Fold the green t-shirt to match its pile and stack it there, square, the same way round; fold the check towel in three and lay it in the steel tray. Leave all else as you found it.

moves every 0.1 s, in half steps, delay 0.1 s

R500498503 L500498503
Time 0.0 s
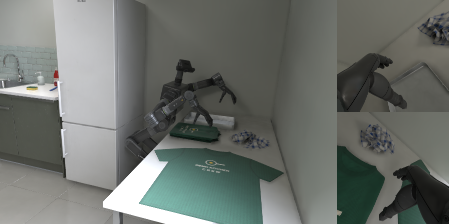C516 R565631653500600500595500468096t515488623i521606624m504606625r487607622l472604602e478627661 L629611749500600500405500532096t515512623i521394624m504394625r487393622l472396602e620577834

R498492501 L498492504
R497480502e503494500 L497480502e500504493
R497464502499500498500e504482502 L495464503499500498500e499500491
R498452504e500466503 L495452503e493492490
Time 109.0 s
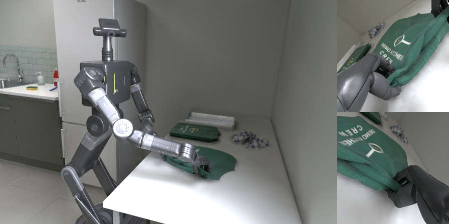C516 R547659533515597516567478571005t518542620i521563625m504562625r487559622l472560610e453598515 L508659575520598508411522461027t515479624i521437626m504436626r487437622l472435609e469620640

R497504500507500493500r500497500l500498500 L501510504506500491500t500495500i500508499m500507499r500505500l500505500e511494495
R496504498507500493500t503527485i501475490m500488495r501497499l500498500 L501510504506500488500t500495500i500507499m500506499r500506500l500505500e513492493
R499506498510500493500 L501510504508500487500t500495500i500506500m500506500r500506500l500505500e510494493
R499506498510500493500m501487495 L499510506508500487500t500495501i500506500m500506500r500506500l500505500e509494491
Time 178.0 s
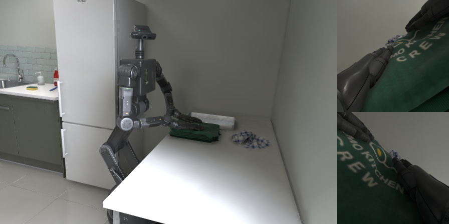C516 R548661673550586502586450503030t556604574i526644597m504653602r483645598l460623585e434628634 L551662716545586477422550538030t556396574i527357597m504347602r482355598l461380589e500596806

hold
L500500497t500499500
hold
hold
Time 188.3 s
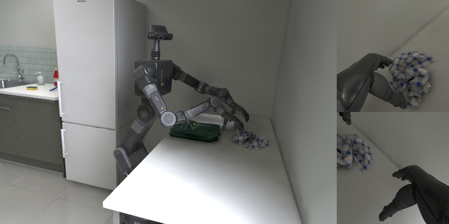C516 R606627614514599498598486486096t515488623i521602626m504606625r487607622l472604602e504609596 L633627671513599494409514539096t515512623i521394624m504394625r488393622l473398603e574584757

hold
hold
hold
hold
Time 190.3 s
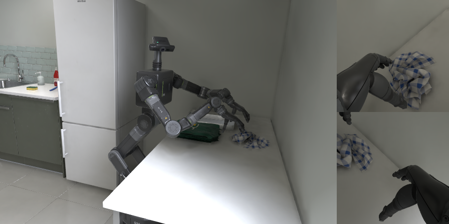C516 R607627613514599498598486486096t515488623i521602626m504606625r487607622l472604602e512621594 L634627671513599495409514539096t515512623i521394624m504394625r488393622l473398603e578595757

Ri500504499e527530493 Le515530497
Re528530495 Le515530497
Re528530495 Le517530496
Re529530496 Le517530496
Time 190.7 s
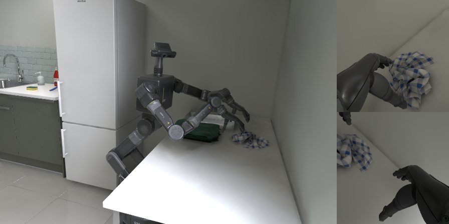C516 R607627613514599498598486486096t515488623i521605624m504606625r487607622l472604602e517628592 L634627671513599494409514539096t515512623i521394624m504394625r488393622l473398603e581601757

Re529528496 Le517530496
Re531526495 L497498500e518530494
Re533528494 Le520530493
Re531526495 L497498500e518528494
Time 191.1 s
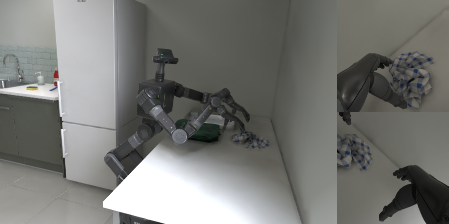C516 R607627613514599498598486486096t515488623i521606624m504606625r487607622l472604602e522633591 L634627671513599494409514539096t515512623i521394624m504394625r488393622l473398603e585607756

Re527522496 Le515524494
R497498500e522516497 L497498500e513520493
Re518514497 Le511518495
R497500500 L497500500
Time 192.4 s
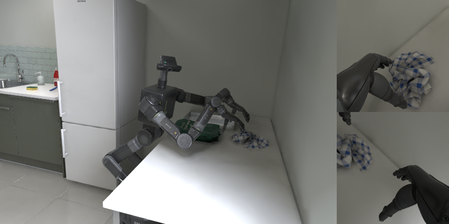C516 R607627613514599498598486486096t515488623i521606624m504606625r487607622l472604602e530640590 L634627671513599495409514539096t515512623i521394624m504394625r488393622l473398603e589614754

R519500513500508500500t500515501i500486501m500488500r500488500l500491504e511478492 L527498500t500484501i500511501m500512500r500512500l500527506
R528502519501512502500i500488500m500488500r500489500e519468492 L540500501500498500500i500515501m500512500r500511500l501523504
R535504522501514502500i500489500m500488500r500489500l500496502e520466498 L549502500t499489500i500513500m499512500r500511500l500508501
R539508526501516502500i500489500m500488500r500489500l500495503e525464504 L553506499500498500500t499488500i500512500m499512500r500511500l500504500
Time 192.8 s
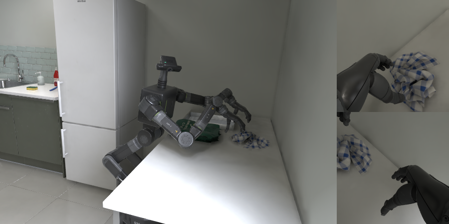C516 R610627615513599498597487482078t515501626i521592626m504596625r488596622l472596606e532636589 L638627671513599495409514539077t516498624i521406625m505404625r488404622l472423609e590614753

R543510529501516502500t500501498i500488500m500488500r500489500l500490503e528462512 L559508500500498500500t500486500i500512500m500512500r500511500
R544514530501518502500t500507500i500489500m500488500r500489500l500485502e530462518 L562512500501496502500t500489500i500512500m500512500r500511500
R547516531501520502500t500512500i500488500m500488500r500488500l500485501e532464524 L565514498t500490500i500512500m500512500r500512500
R547518531501520502500t500512500i500495500m500488500r500488500l500488500e533470536 L565516495500498500500t500498500i500505500m500511500r500512500
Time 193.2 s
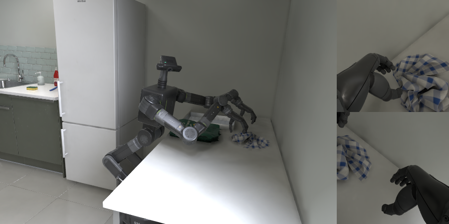C516 R619630621511599497595489471058t515506624i521578626m504581625r488583622l472585609e537629591 L650629671512599495408513537048t515483624i521421625m504419625r488417622l472427609e591613749

R547520531501520502500t500510500i500494500m500495500r500495500l500495500 L565520495500498500500t500498500i500505500m500505500r500505500
R545520532501520502500t500510500m500496500r500494500l500495500 L564520493500496500500t500498500m500501500r500504500
R542522531501522502500t500507499i500493499m500497499e529472551 L561522493t501486497i500508498m500502499
R540526528501520504500t500501500i500499500m500498500r500497500l500498500e526464543 L560524494500496500500t500499500i500501500m500501500
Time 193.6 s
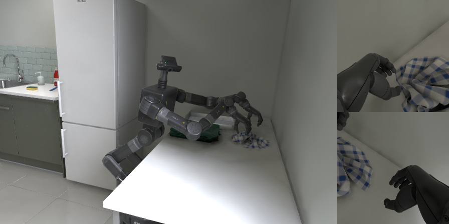C516 R628634627509600496590491458036t515520625i521570626m504571625r488573622l472574609e543624599 L664634670511599496407512536036t515479624i521429625m504428625r488427622l472427609e593613743

R540528525502518503500t500502500l500499500e525460539 L557526494501496502500t501492498i500504499m500504499
R536532523502514503500t501512498i500496499m500498500e521466539 L553530492502496503500t500505501i500497501m500500501
R533532523503514500500t500501500i500501500m499500500e519466540 L549532490
R528530519501514502500t500499500e515468541 L541532493501498502500
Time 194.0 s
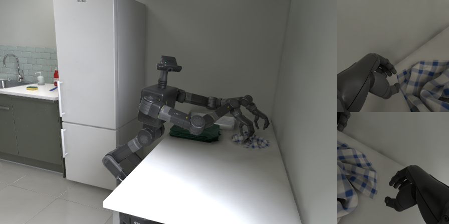C516 R637640633505600497584494447027t515526624i521567625m504569625r488569622l472572609e548617607 L675639669509600497406509534025t516472623i521433625m504431625r488429622l472427609e594611733

R523530518501512502500t499495501m500501500e515470541 L536532492501496502500
R518528514502510503500e512474538 L530530493i500499500
R515522511503508500500e509476533 L524524493501498502500
R509512506 L512512496
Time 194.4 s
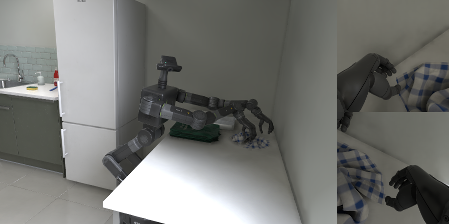C516 R642647636503600497580496440029t515525624i521568625m504569625r488569622l472572609e551611615 L684646667507600497405507532032t515477624i521430625m504430626r488429622l472427609e594610723

hold
R497498500500500500500 L496498501
hold
hold
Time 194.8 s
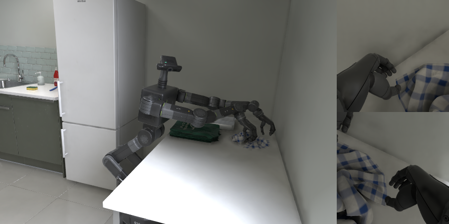C516 R644648637503600498578497438029t515524624i521569625m504569625r488569622l472572609e552609617 L686648667506600498405507532032t515477624i521430625m504430626r488429622l472427609e594608720

R496498498
hold
hold
hold
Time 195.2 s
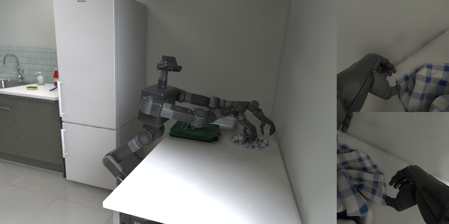C516 R644648637503600498578497438029t515524624i521569625m504569625r488569622l472572609e552609617 L686648667506600498405507532032t515477624i521430625m504430626r488429622l472427609e594609720

hold
L496496501
hold
hold
L497496500
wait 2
R497504500 L496504501
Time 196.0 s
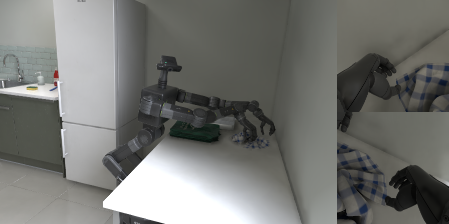C516 R644649637503600498578497438029t515524624i521569625m504569625r488569622l472572609e552609617 L686648667506600498405507532032t515477624i521430625m504430626r488429622l472427609e594608720

R497512500e501498502 L496512501
R497520500e501500502 L497520502501500502500
R496524498e503500500 L500524503
R496526498501500502500e501500504 L501526502501500502500
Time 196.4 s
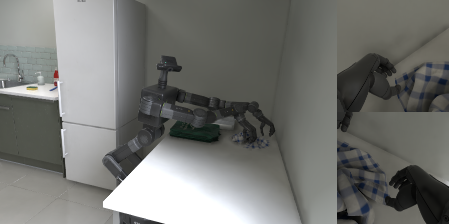C516 R644651637503600498578496438029t515524624i521569625m504569625r488569622l472572609e552609617 L686651667506600498405506532032t515477624i521430625m504430626r488429622l472427609e594610720

R496528498e501498504 L500528503501500502500
R497526500e500500507 L500528503
R497526500e500502507 L498528504501500502500
R497524500503500500500e500502507 L497524502
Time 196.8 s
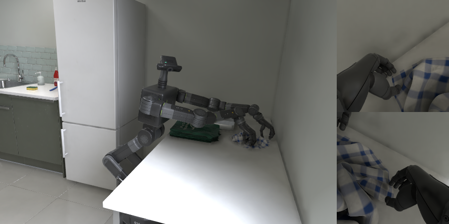C516 R644657637502600498578497438029t515524624i521569625m504569625r488569622l472572609e552609617 L686657668505600499405505532032t515477624i521430625m504430626r488429622l472427609e593611717

R497518500e502502506 L496516501
R496508498 L497508502500500500500
hold
hold
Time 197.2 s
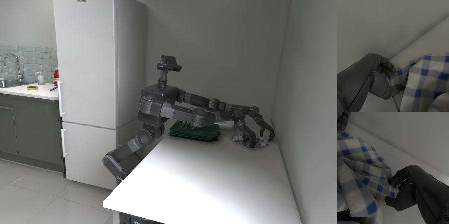C516 R644660637502600499579498438029t515525624i521569625m504569625r488569622l472572609e552610617 L686660668504600499405504532032t515476624i521430625m504430626r488429622l472427609e593611715

Lt499501501
hold
Rt500505500i500495500m500495500r500494500l500495500 Lt499496500i500505500m500506499r500506500l500505500
L497504500t499495500m500506500
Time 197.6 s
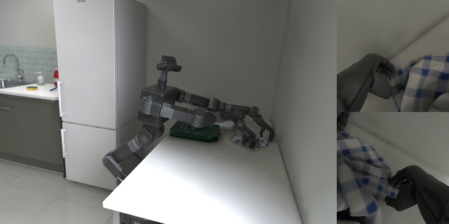C516 R644660637501600500578499438029t515525624i521568625m504569625r488569622l472572609e552610617 L686660668504600499405504532031t516476625i521430625m504430626r488429622l472427609e593611715

Ri500494500m500495500r500494500l501495500 Li500505500m500506500r500506500l500505500
Rt500504500i500494500m500495500r500494500l501495500 Lt500496500i500505500m500505500r500506500l500505500
Rt500504500i500494500m500495500r500494500l500495500 Lt500496500i500505500m500506500r500506500l500505500
Ri500494500m500495500r500494500l500495500 Lt500495500i500505500m500505500r500506500l500505500
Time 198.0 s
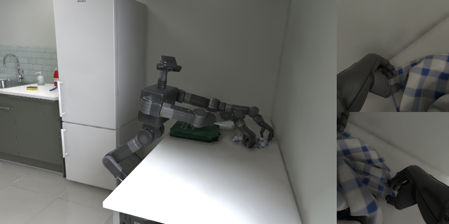C516 R644660637501600500579499438017t515530624i521561626m504562625r488561622l473565609e552610617 L686660668504600499405504532020t515472624i521436626m504438625r488437622l472434609e593611714

Rt500504500i500494500m500495500r500494500l500495500 Li500505500m500505500r500506500l500505500
Rt500504500i500494500m500495500r500494500l500495500 Lt501495500i500505500m500506500r500506500l500505500
Rt500505500i500493499m500495500r500494499l500495500 Lt501495500i500506500m500506500r500506500l501505500
Rt500506500i500492499m500495500r500494499l500495500 Lt501494500i500506500m500506500r500506499l501505500
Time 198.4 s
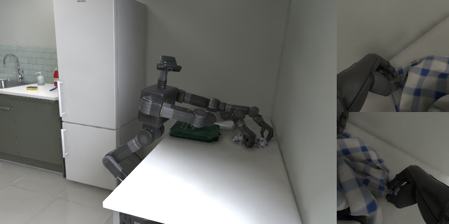C516 R644660637502600499578498438009t515532625i521556627m504556625r487554622l472558609e552610617 L686660668504600499405504532009t514467625i521442626m504444626r488445622l472440609e593611714

Rt500502500i500492498m500495500r500494500l500495500 Lt500494500i500506500m500506500r500506499l500505500
Ri499498499m500495500l500494500 Lt500494499i500506499m500506499r500505500l500505500
Rm500495500l500494500 Lt501493499i500507498m500505499l500505500
Rt501511497i499496499m500498499 Lt500493499r500502500l500505500
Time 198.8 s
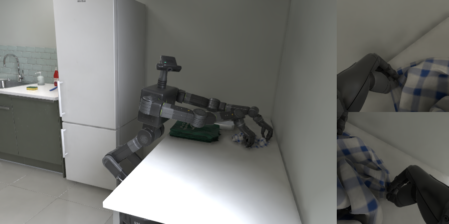C516 R644660637502600499579498438002t515533625i521550625m504550626r487547622l472552609e552610617 L687660668504600499405504532000t514464625i521448626m504450626r488452622l472447609e593611714

Rt503526490i499487495m500496496 Lt501489497i499505498m501503498
Rt505539481i498480490m501492494 Lt503474489i498512495m501508496
Rt505536480i498480490m501491495 Lt505462480i498519491m501512494
Lt506461477i498521489m501513493
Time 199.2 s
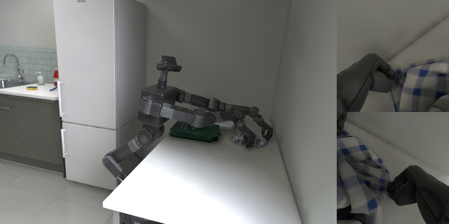C516 R644660637502600499578498438000t514543622i522548625m504547623r487547622l472549609e552610617 L687660668504600499405504532000t515460624i520452625m504450626r488453622l472451609e593611715

Ri497479489
Ri497478489m501491496 Lt506466480
Rt507531482 Lt506467480
Rm500490495
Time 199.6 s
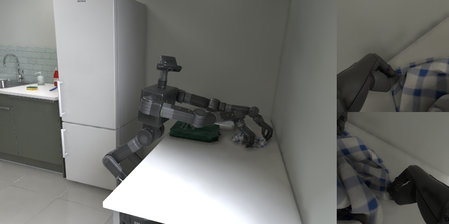C516 R644660637502600499579498438000t514545622i522548625m507548624r487547622l472549609e552610617 L687661668504600499405504532000t515454623i522450625m505454624r488453622l472451609e593611715

Lm500510494
hold
hold
Rt507531482 Lt506467480
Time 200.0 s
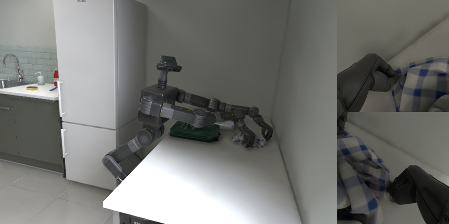C516 R644660637502600499578498438000t513546622i522548625m504547624r487547622l472549609e552610617 L687661668504600499405504532000t514454622i522450625m505454624r488453622l472451609e593611715

hold
R497498500 L496496501i496523488
R496490498500498500500 L494488502
R495480496499496498500t507531481i496478488e503484488 L494476502
R494468495499494498500e502474479 L491466501499502498500
R492460496499492498500 L488458501
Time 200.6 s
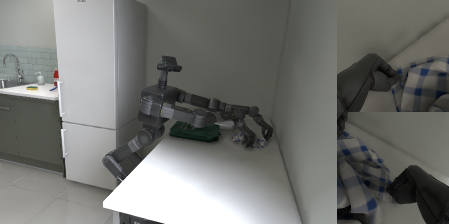C516 R644660637501600499579498439000t513547622i522548625m504548625r487547622l472549609e552609616 L687660669504600499405504532000t515454622i522450626m505454624r488453622l472451609e593611716

R492458496499490498500 L488458504499502498500
R492458496498488497500 L488456504500504497500
R493458493498486497500t505517492i498490495m501496497r500504500l500503500e496472471 L488456504499504496500t502493497i498506497m500499499r500496500l500496500
R491456491498484497500t503511495i499494497m500498499l501504500e496466466 L486456505499504496500
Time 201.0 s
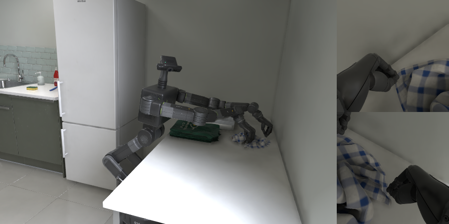C516 R643653636503600498582496443000t513547622i522547625m504548625r487547622l472549609e552605610 L685652669505600498406505533000t515454622i522450626m505454624r488453622l472451609e594610721

R490456490498484497500t502507496i499496498m500499499e494470467 L485456503497504495500t502489496i498509496m500500499
R490458490499484496500t501505497i499495498m500499500l500502500e493482466 L483458504498506497500t504471485i498520491m500506496
R493460487499482496500t500496500i499500500m500502500 L483460504498506494500t503479490i499515494m500504498
R495464489498482494500m500502501 L482464503498506494500t502489495i499511496m500502499
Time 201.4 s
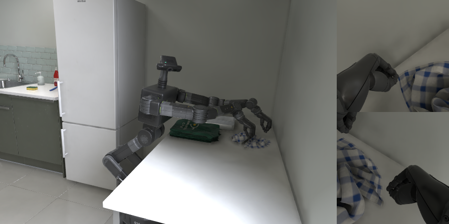C516 R642644635506600496588493453000t514546621i523550625m503549625r487550622l473552609e550599603 L683643670508600497407509536000t515453622i521447626m504452624r488449622l472447609e594610727

R493466487497484495500 L482466503498506494500t501501499i499505498m500499500
R493470490498486494500i500499500 L485470503498506497500t500505500i499502499m500498500
R493474490499486496500 L486474505498504497500t500503500m500498501
R494482492500488497500 L488482501
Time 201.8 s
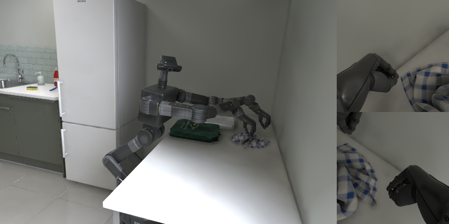C516 R641637633510599496593489464000t513543622i522551626m503551626r487551622l472553609e548597597 L681637671512599495409513540000t515456622i522448626m504451624r488449622l472447609e594610733

Rm500499500 L493490500
L496494498500502500500
Rm500499499 L497496500
Lm500501500
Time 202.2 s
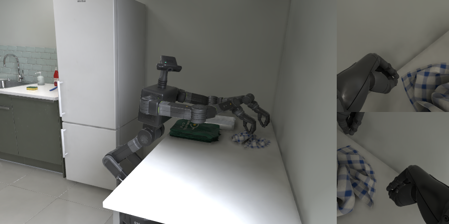C516 R641635632511599496594488469000t513542622i523550626m503550626r487551622l472553609e547596594 L679635671512599494410514541000t514457623i522448626m504450625r488449622l472447609e594610734

Rt501501501i500499500 L497498500
R501502502t501494502i500505501m500506501r499507501l499507501 L499502498t500506501i501495502m500494501r499493501l499494501
R505506504501502502500t500480503i501519503m498521503r499518501l498517502 L502508496501502502500t500521502i501481502m499482501r499484501l498483502
R509512509t500470501i500531501m500525501r500529500l499527501 L505514497502504503500t500531501i501471500m499474500r500474501l500474501
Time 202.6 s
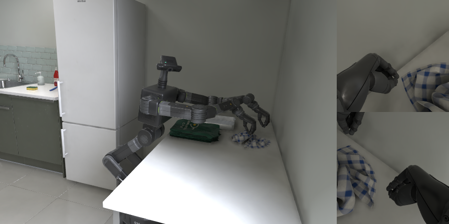C516 R641635632511599496594488469000t513543622i523550626m503550625r487551622l472553609e547596595 L679635671512599494410514541000t514458623i522448626m504450626r488449622l472447609e594610734

R511514509501502504500t500474500i500524500m501525499r501521499l501524499 L508514497502504503500t500526500i500474498m501474499r501474499
R513516511501502504500i498517498m502515498l502515498 L508516497502504503500i498484498m501483499r501483499l501487499
R513518511501502504500t501494500i498506498r500507499l502507498 L507520495502506503500l501492498
R513520511502504503500 L507522495503506505500
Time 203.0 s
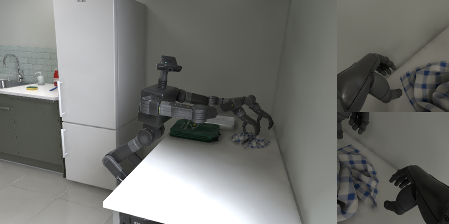C516 R643638634509600497594490468049t514514624i523579627m503578626r487578622l471581610e549597599 L681638671510599495411511543051t514487624i523420626m503422626r487421622l471421611e594610731

R511522509502504506500r500504500 L508524497503506505500t501500501i499500500
R511522509 L507524495503506505500
R509526509502502506500 L506526498503506505500
R507526507503504505500 L502524496502506506500
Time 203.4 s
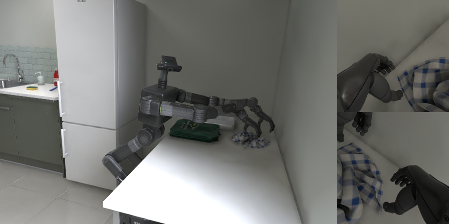C516 R647643636505600498594495465057t514510624i521583626m504583626r487583622l473585609e551599606 L683644670506600497412507548058t515490624i521417626m504417625r488417622l472415609e594609726

R506526505503504505500 L499526498503504505500
R504526502 L497528500502502503500
R500528500 L497528500
R498530501500500500500 L497528500501500502500
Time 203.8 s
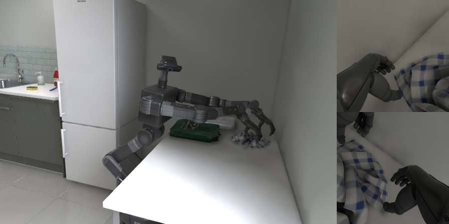C516 R648648637502600500593498463057t514510624i521583626m504583626r487583622l473585609e552601612 L684649670503600499414503550057t515489625i521417626m504417625r488417622l472415609e594609722

R498528501501500502500 L496524498
R498526501 L497524500501500502500
R498526501 L497524500
R497524500 L496522498501500502500
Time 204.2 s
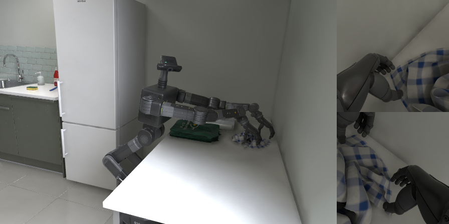C516 R649655638501600500593499463057t514510624i521583626m504583626r487583622l473585609e552604614 L684655670501600499414501550057t515489625i521417626m504417625r488417622l472415609e594610720

R497522500500500500500 L496520498
R496518498 L496514498
R497514500 L494512499
R497508500500500500500
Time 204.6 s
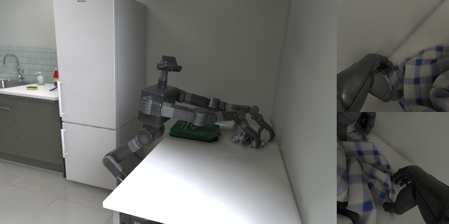C516 R649660638500600500593500463057t514510624i521583626m504583626r487583622l473585609e552607616 L684660670500600500414500550057t515489625i521417626m504417625r488417622l472415609e593611717

Rm500501500 L496504501501500502500
Rt501501500
hold
L496504501i500501499m500499500
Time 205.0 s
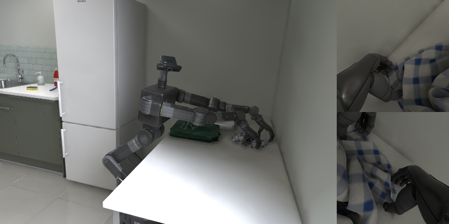C516 R649660638501600500593500463057t514510624i521583626m504583625r487583622l473585609e552607617 L684660670500600500414500551057t515489625i521417626m504418625r488417622l472415609e593610715

hold
Lt500500499
Rt501502501i500499500m500500501r500499500l500498500 Li500501500m500500501r500501500l501502500
Rt501506500i500495500m500495500r500495500l500494500 Lt500495500i500505501m500504501r500505500l501506500
Rt501505500 Ll500506500
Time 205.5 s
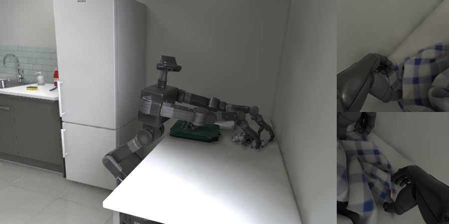C516 R649660638500600500593500463057t514510624i521583625m504582625r487583622l473585609e552607617 L684660670500600500414500550057t515489624i521418625m504417625r488417622l472415609e593610715

Ri500495500m500495500r500495500l500494500 Lt500495500i500505500m500505500r500505500l500506500
Rt500505500i500495500m500495500r500495500l500494500 Lt500496500i500505500m500505500r500505500l500506500
Ri500495500m500495500r500495500l500494500 Lt500496500i500505500m500505500r500505500l500506500
Rt500505500i500495500m500495500r500495500l500494500 Lt500496500i500505500m500505500r500505500l500506500
